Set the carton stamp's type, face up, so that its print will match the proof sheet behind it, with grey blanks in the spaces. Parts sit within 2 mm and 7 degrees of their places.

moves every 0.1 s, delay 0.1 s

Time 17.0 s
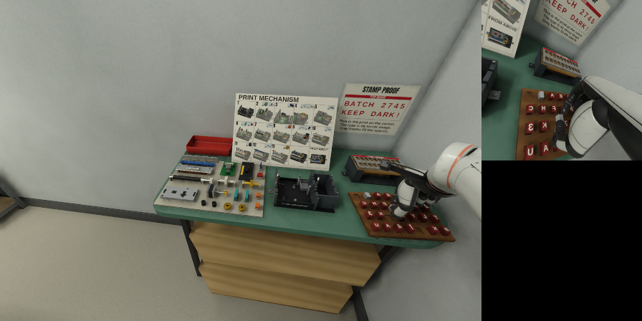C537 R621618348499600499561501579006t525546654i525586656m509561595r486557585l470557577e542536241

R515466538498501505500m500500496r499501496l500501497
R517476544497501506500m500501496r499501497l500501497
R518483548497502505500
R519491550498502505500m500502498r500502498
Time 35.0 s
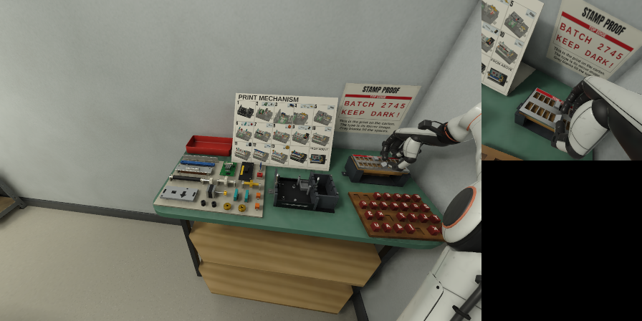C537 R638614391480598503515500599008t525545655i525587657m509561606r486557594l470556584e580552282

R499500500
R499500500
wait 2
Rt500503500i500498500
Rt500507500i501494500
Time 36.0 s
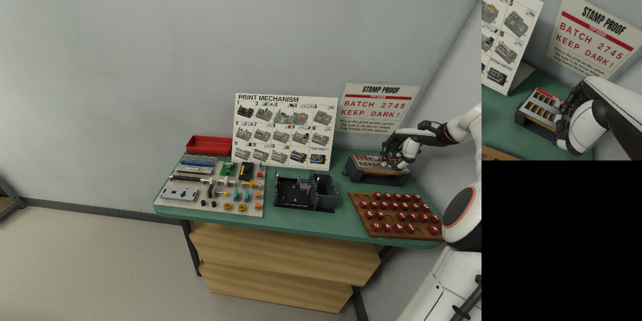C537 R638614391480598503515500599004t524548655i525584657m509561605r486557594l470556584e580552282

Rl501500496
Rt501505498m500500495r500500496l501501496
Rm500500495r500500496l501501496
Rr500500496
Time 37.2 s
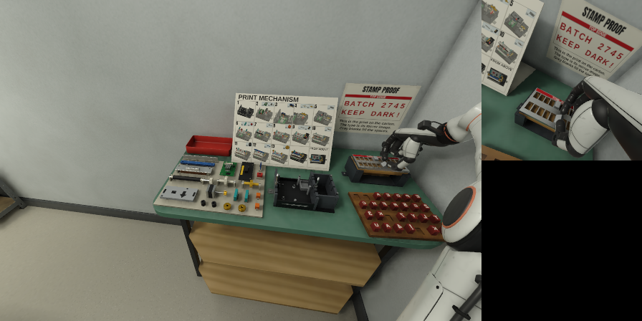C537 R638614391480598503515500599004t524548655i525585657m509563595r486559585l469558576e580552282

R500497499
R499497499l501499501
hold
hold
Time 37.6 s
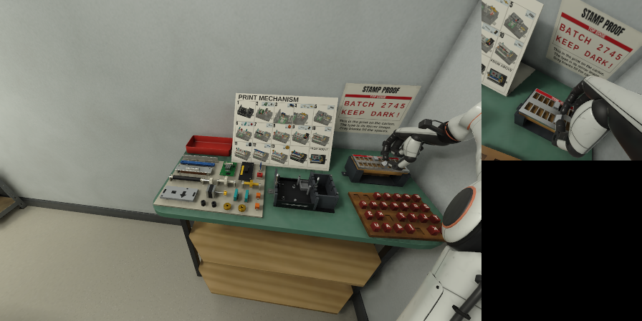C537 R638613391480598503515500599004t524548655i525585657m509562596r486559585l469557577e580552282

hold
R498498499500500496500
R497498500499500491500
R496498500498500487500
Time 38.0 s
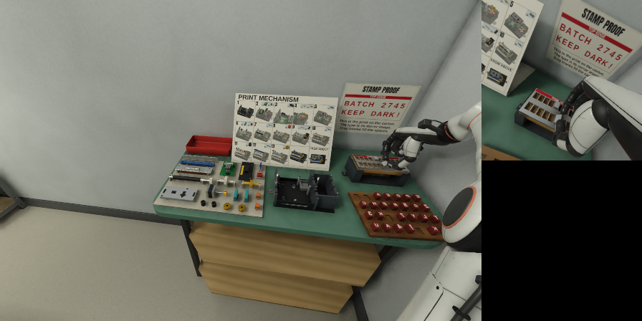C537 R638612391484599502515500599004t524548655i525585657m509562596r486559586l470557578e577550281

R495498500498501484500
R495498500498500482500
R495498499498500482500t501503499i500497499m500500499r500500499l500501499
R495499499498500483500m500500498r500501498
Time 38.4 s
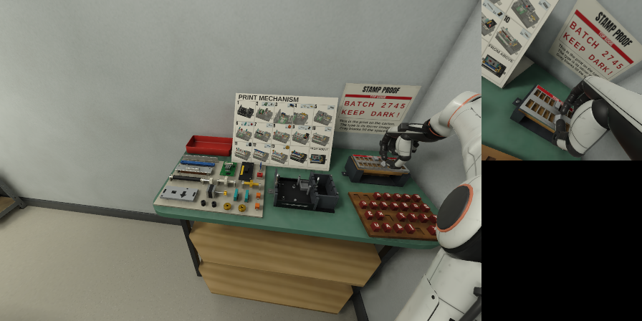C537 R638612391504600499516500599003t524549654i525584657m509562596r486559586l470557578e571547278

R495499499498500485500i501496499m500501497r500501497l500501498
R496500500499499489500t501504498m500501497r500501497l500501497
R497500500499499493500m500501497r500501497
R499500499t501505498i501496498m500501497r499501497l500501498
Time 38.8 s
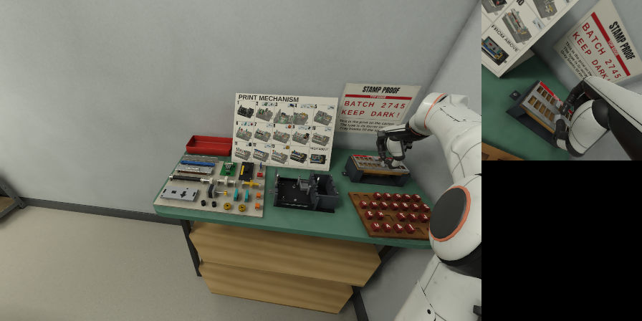C537 R637612391525597497515499599003t525549654i526584657m509563593r486560583l469558575e565543274

Rr499501498
hold
hold
hold
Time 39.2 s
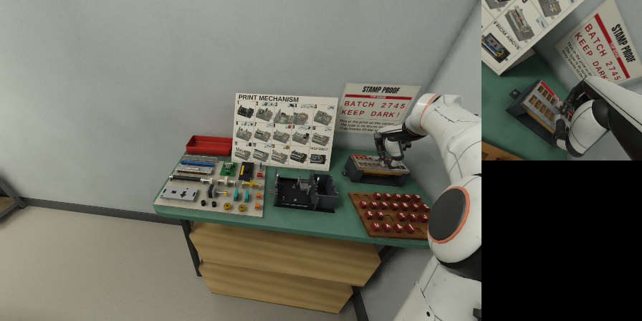C537 R637612391527596496515500599004t525549654i526584657m509564590r485561580l468559573e564543274

Rt500502499i500498499
Rt500500499i500499500
Rt500499500i500501500
Rt500498500i500502500
Rt500497500i500503500
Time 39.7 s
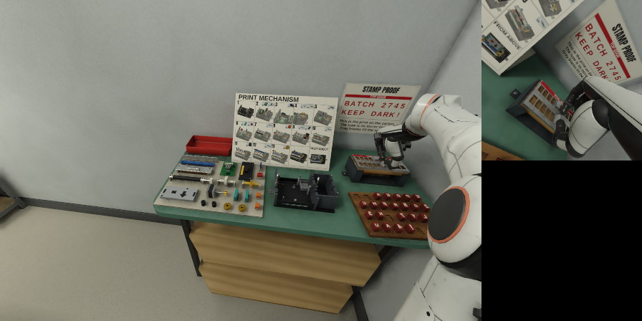C537 R637612391527596496515500599005t525548654i526584657m509564590r485561580l468559573e564543274

Rt500498500i500503500m500499506r500499502l501498503
Ri499502500m500499508r501495505l500499505
Rm500500508r500498509l501498507
R500498499m500499508r500499506
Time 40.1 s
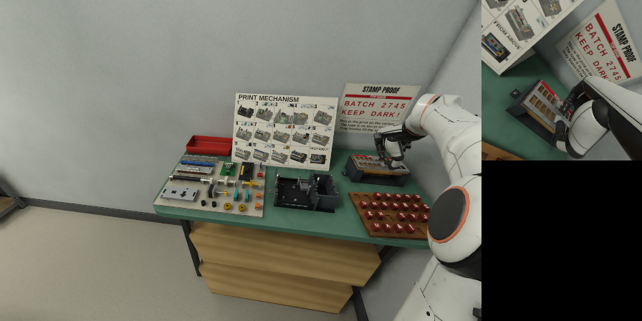C537 R637612391527596496515500599008t525546654i525588657m509563598r486557586l469557578e564543274

Rm500500503
R500498499m499500503r500500503l500500502
Rm499500503l500500502
Rr500500503l501500502
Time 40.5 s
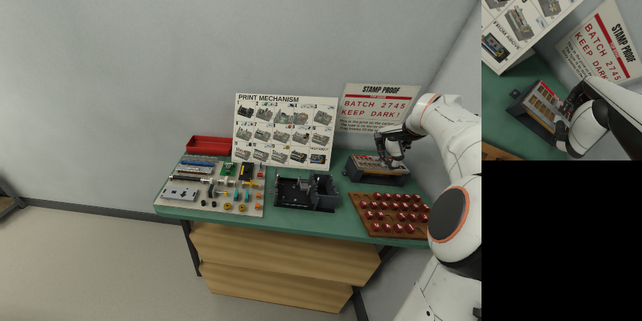C537 R637612391527596496515500599008t525546654i525588657m509562603r486557591l469557582e564543274

Rm500500502r500500503
Rl501499501
Rm500500501l500499501
Rm500500501l500499501
R500498498501500503500
R501498498501500508500
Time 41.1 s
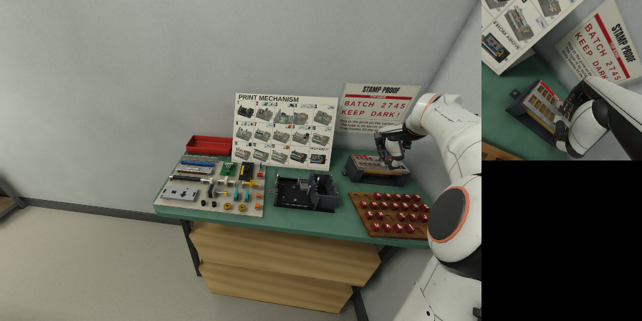C537 R637612391527596496515500599008t525546654i525588657m509562605r486557594l469556584e564543274

R503499498502500513500
R504500499502500517500
R504499499503500519500
R503500499503500519500
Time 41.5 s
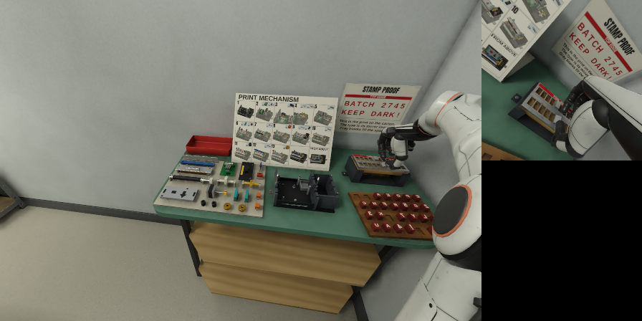C537 R637612391510599499515500599008t525546654i525588657m509562605r486557594l469555584e569545277

R503501498503500518500
R503502498502500517500
R502502499502501513500
R501502499
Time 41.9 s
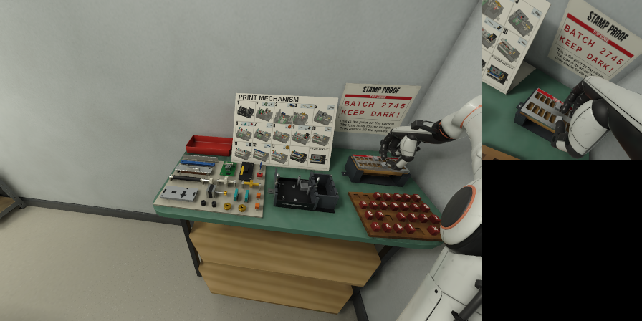C537 R637613391482598503515500599008t525546654i525588657m509562605r486557594l469555584e579551281

R500501499500500502500
R499501499
hold
R499500499
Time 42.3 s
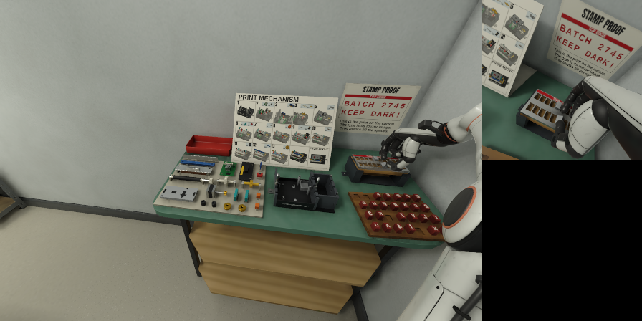C537 R637613391478598503515500599008t525546654i525588657m509562605r486557594l469555584e580552282

hold
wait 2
Rt500504501i501495500
hold
R500499500t500504500i501494500
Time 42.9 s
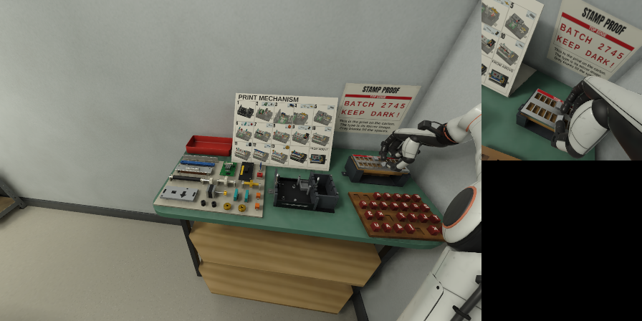C537 R637614391478598503515500599004t525548655i525586657m509562605r486557594l469555584e580552282

Rt500499499i500499499
Rt500502498i500497498m500500499r500500499l501500499
Rt500504497i500496497m500500495r500500496l501501496
hold
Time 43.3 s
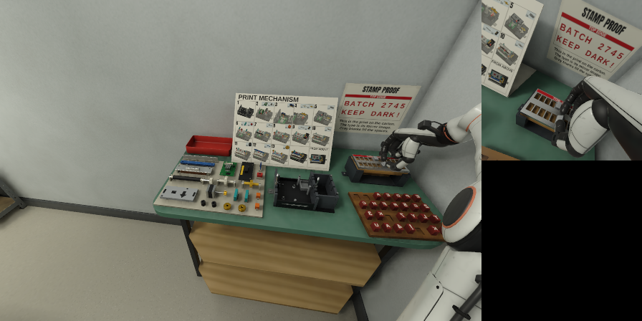C537 R637614392478598503515500599004t525547655i526584657m509562605r486557594l470555584e580552282

Rt501505498m500500495r500500496l501501496
Rm500500496r500500496l501501497
Rm500500496r500500496l501501497
Rt500505498m500500496r500501496l500501497
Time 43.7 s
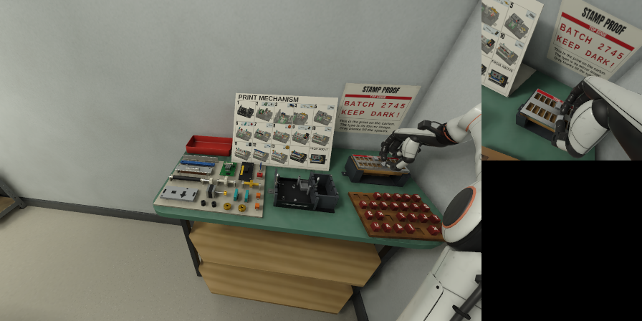C537 R637614392478598503515500599004t525547655i525584656m509562598r486557588l470557579e580552282

Rm500500496r500501496l500501497
Rm500500496r500501496l500501497
Rm500501496r500501496l500501497
R499498499
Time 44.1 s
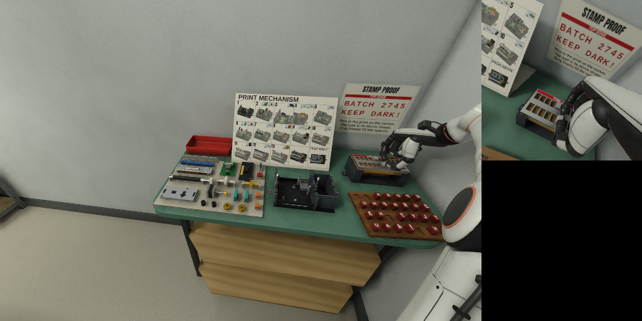C537 R637614392478598503515500599004t525547654i525584656m509562593r486558583l470558575e580552282

R499496499m500502498r499502498
R500495499
R500495499
R499496499r500502499
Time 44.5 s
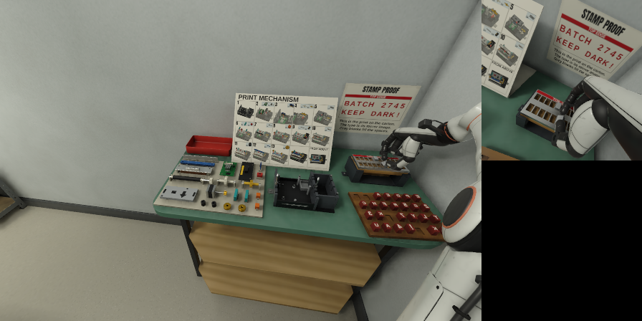C537 R637613392478598503515500599005t525547654i525584656m509564589r486559580l469559573e580552282

R499496499
hold
hold
hold
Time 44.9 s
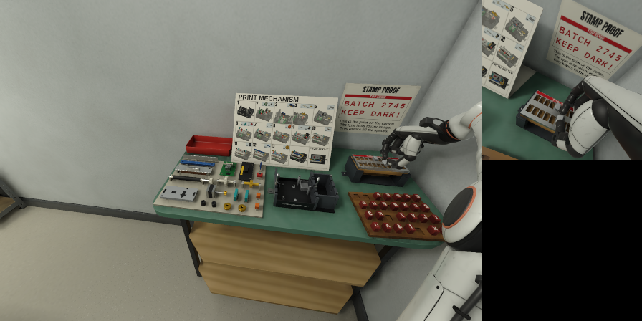C537 R637611391478598503515500599005t525547654i525584656m509564589r486561580l469559573e580552282

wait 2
R498498499500500494500
R496497499500500489500
R494497499500500485500
R495499499500501482500
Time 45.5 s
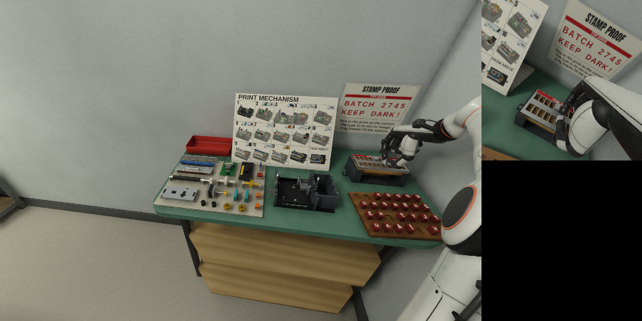C537 R637611391488599503515499599005t525547654i525584656m509564589r486561580l469559573e577550280

R495499500500501481500
R495498499500501481500
R495499499500501481500
R494500499501501481500
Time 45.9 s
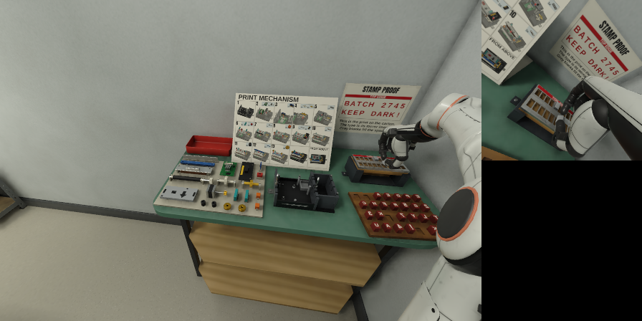C537 R637611391519598502516494599005t525547654i525584656m509564589r486561580l469559573e565543273

R495501499501501481500
R495501499500501482500
R495500500500501485500
R496500500500500488500
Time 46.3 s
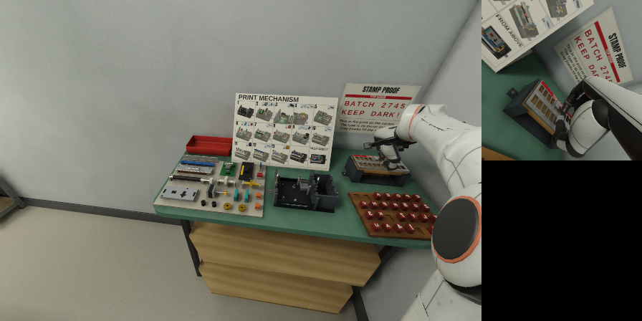C537 R637612391541591502516490598005t525547654i525584656m509564589r486561580l469559573e559540269

R497500499500500493500
hold
hold
hold
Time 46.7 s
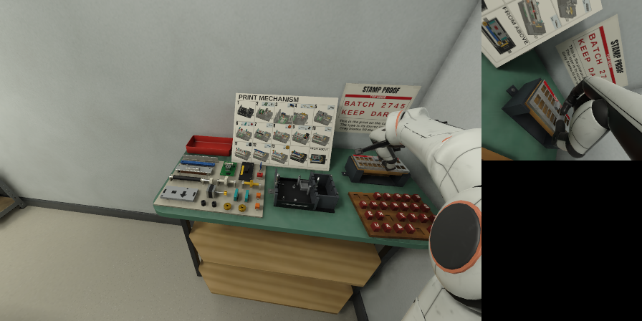C537 R636612392549587502515489598005t525547654i525584656m509564589r486561580l469559573e557540267

hold
R500500499500500499500
R500501499499501497500
R500502499499501497500
R500502499499500498500
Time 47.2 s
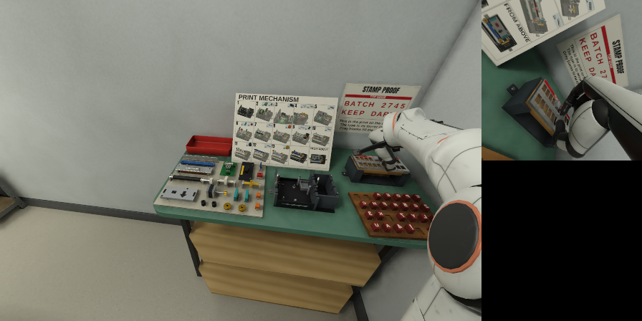C537 R636612392551586501516489598005t525547654i525584656m509564589r486561580l469559573e557540267

R500501499
R500501499
R500500498
R501499497
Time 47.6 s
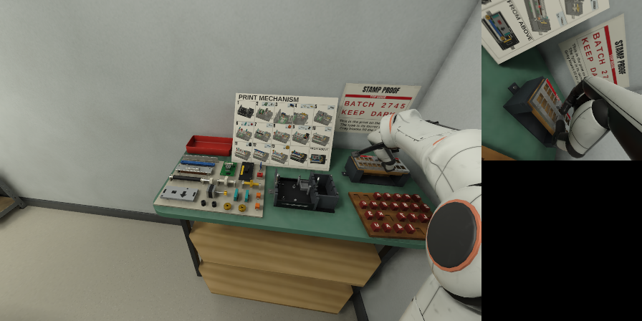C537 R637613391552585500515490598005t525547654i525584656m509564589r486561580l469559573e557540267

hold
hold
hold
hold
R500500499500501499500
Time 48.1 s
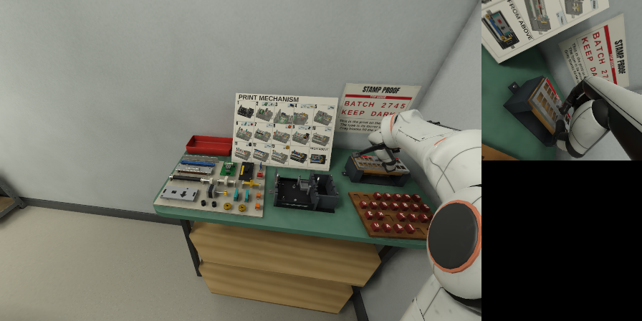C537 R637613391552585501515490598005t525548654i525584656m509564589r486561580l469559573e557540267

R499501499499501498500
R499501499499500497500
R499501499498500497500
R498501499497500496500
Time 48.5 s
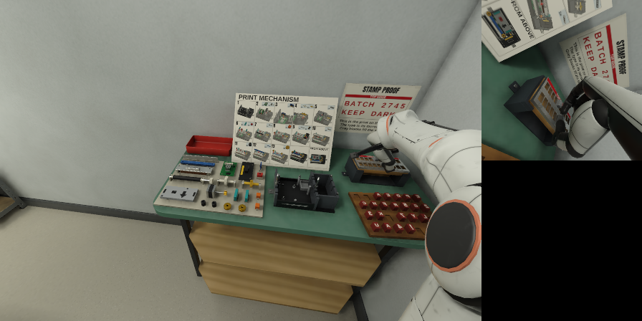C537 R637613391555584499516491598005t524548654i525585656m509564589r486561580l469559573e556540268

R498502500497500496500
R498502500498500497500
R499501499499500498500
hold
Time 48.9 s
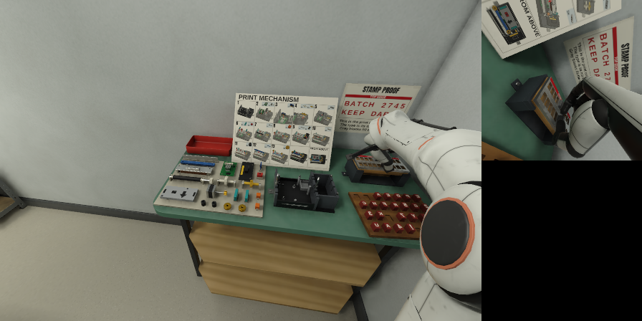C537 R637614391559581496515494599005t524548654i525585657m509564589r486561580l469559573e556540269

hold
Rt501503499i501496499
Rt500501500i500499500
Rt500499500i500501500
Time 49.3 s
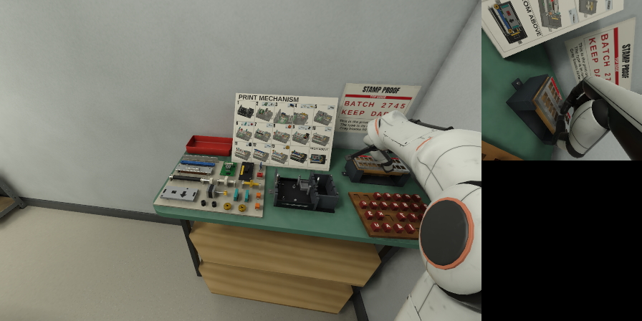C537 R637614391559580496515494599005t524548654i525585657m509564589r486561580l469559573e556540269

Rt500498500
Ri500502500
R500498499m500498506r500500504l500498505
R501497498m500498510r500499506l500498504
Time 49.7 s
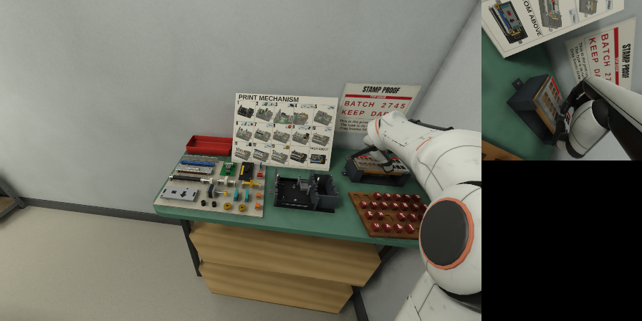C537 R637614391559580496515494599007t524547654i525586657m509564589r486561580l469559573e556540269

R502492494500500501500m500498510r500498504
R504487486500499503500m500500508r500496506l502497504
R509488471500499506500m500499504r500497505l502497505
R514494457500499510500m500500503r500498505
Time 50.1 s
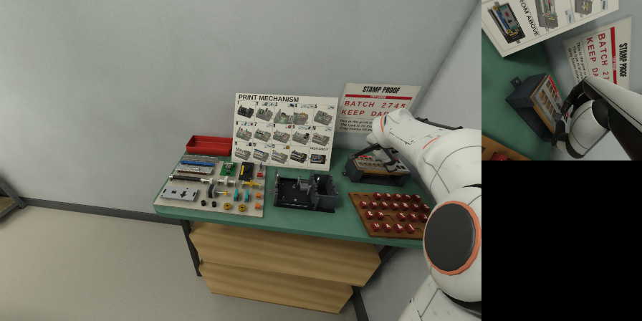C537 R637611388558581496515494599007t524546654i525587657m509561601r486558586l469556578e555539266

R517501449500498512500m500500502r500500503l500500502
R517505447500498512500m500501502r500500503l500501502
R517509446499498513500
R517511447499498513500r500501502l500501502
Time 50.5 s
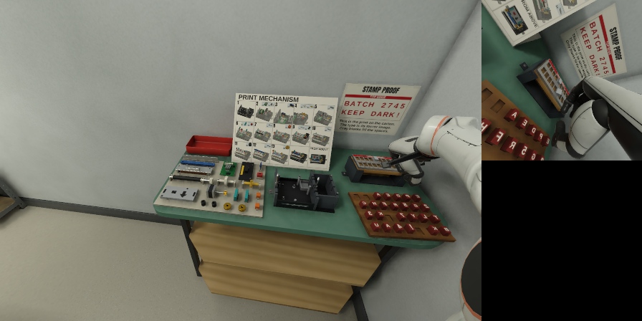C537 R642612369545589498512496599007t524546654i525587657m509561605r486557592l470554582e553537255

R517514448499499512500
R517516448499499512500
R516517450499498512500
R515518455498498512500
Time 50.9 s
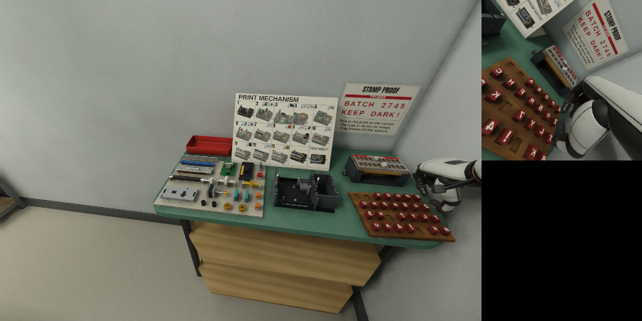C537 R648618347529596500510497599007t524546654i525587657m509562605r486557594l470555584e552537251

R511516466498499509500
R507512478499500505500
R502508489
hold
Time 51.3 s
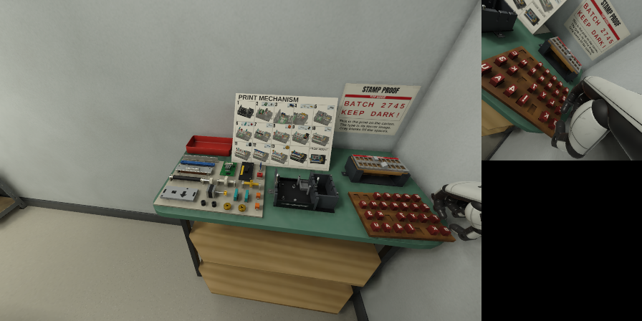C537 R652625332517599501508498600007t524546654i525587657m509562605r486557594l470555584e556537251

hold
hold
R500499499499500500500
hold
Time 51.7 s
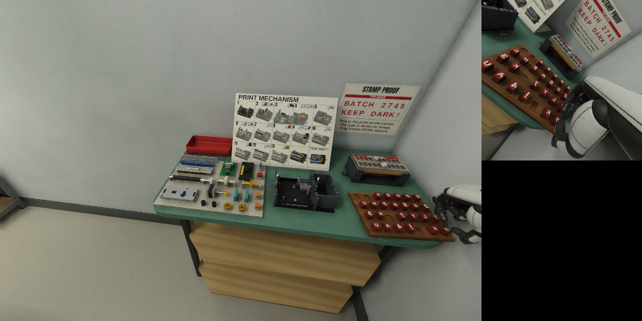C537 R652625331516599500508499600007t524546654i525587657m509562605r486557594l470555584e556537251

hold
hold
R498504500500500501500
R497508500
R497508500
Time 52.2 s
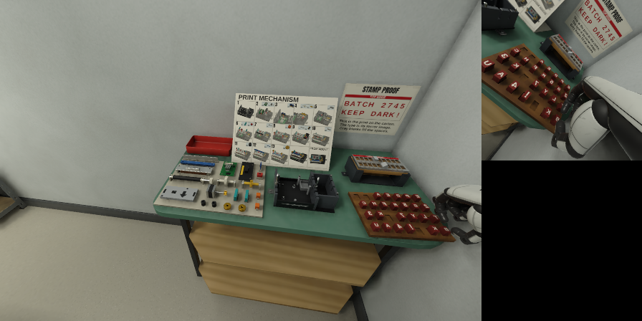C537 R652626331516599499508500600007t524546654i525587657m509562605r486557594l470555584e557537251

R499505500
hold
hold
R499500499
